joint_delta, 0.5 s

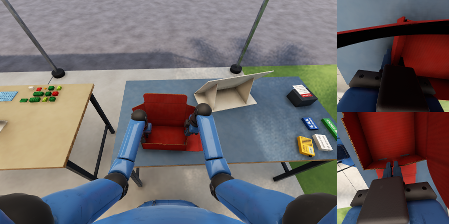R joints -7 14 90 12 -100 -77, 517 -113 857, 2 21 -98, 100 -5 1, 8. L joints -10 14 79 -1 -90 7, 532 141 801, 8 0 -100, -5 -100 0, 13. Torso joints 718. Base. Head 0 54. Camera 99 0 1634, 59 0 -81, 0 -100 0

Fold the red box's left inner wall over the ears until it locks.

R499501486498508498501 L502504468501523499495 T499 B500500500 E501500
